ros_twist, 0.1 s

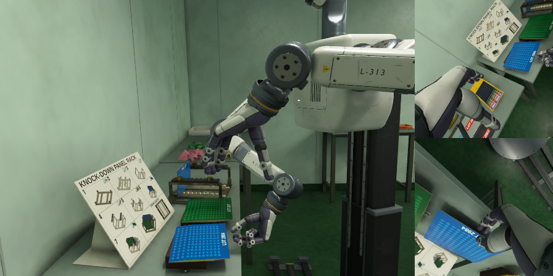R 387 0 882, 93 -25 -27, -26 6 -96, 11, tips 15 34 124, 24 59 126, 6 60 125, -10 40 66, -21 39 59. L 476 295 1174, 0 0 -100, -64 77 0, 96, tips 15 12 123, 21 -106 124, 4 -106 125, -13 -107 122, -28 -104 102. Base. Camera 678 834 1336, -24 -96 -16, -97 25 -5

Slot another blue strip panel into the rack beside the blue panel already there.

right_twist: {linear: {x: 0.005, y: -0.001, z: -0.015}, angular: {x: -0.01, y: -0.03, z: 0.01}}
right_gripper: {position: 0.011}
right_thumb: {thumb_x: 0.000, thumb_y: 0.000, thumb_z: 0.000}
right_index: {index_x: 0.000, index_y: 0.000, index_z: 0.000}
right_middle: {middle_x: 0.000, middle_y: 0.000, middle_z: 0.000}
right_ring: {ring_x: 0.000, ring_y: 0.000, ring_z: 0.000}
right_little: {little_x: 0.000, little_y: 0.000, little_z: 0.000}
left_twist: {linear: {x: 0.000, y: 0.000, z: 0.000}, angular: {x: 0.00, y: 0.00, z: 0.00}}
left_gripper: {position: 0.096}
left_thumb: {thumb_x: 0.000, thumb_y: 0.000, thumb_z: 0.000}
left_index: {index_x: 0.000, index_y: 0.000, index_z: 0.000}
left_middle: {middle_x: 0.000, middle_y: 0.000, middle_z: 0.000}
left_ring: {ring_x: 0.000, ring_y: 0.000, ring_z: 0.000}
left_little: {little_x: 0.000, little_y: 0.000, little_z: 0.000}
cmd_vel: {linear: {x: 0.000, y: 0.000}, angular: {z: 0.00}}
